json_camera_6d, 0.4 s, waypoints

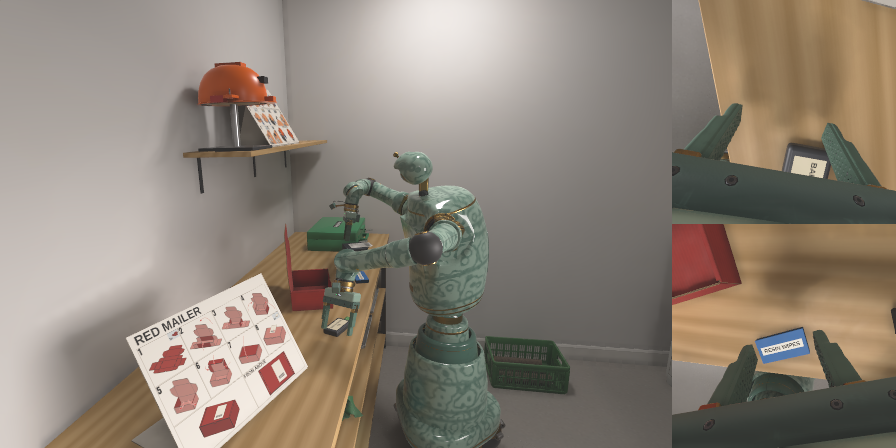R 48 62 1846, -14 99 8, -7 -9 99, 60. L 3 331 1291, -17 98 -7, -85 -11 52, 84. Base. Camera 668, -3 -97 -23
{"right": {"position": [0.048, 0.062, 1.846], "rotation": [-0.988, -0.134, -0.078, -0.066, -0.092, 0.994], "gripper": 0.060}, "left": {"position": [0.003, 0.331, 1.291], "rotation": [-0.503, -0.146, -0.852, -0.848, -0.107, 0.519], "gripper": 0.084}, "base": [0.000, 0.000, 0.000]}

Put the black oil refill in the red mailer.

{"right": {"position": [0.048, 0.062, 1.846], "rotation": [-0.988, -0.133, -0.078, -0.066, -0.092, 0.994], "gripper": 0.060}, "left": {"position": [0.007, 0.316, 1.354], "rotation": [-0.503, -0.146, -0.852, -0.848, -0.106, 0.519], "gripper": 0.084}, "base": [0.000, 0.000, 0.000]}
